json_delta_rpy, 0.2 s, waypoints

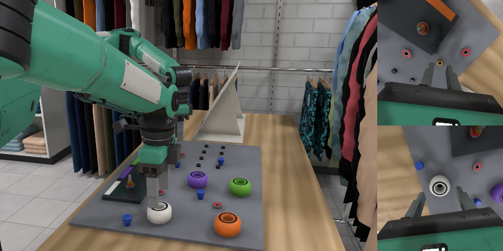R 500 -230 74, 0 0 -100, 30 95 0, 68. L 573 198 53, 0 0 -100, -13 99 0, 27. Base. Camera 503 -834 421, 10 95 -30, 100 -10 1

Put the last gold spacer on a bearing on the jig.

{"right": {"position": {"x": 0.0, "y": 0.1, "z": 0.0}, "rotation": {"roll": 0.0, "pitch": -0.1, "yaw": 0.0}}, "left": {"position": {"x": 0.3, "y": -0.1, "z": -12.3}}}
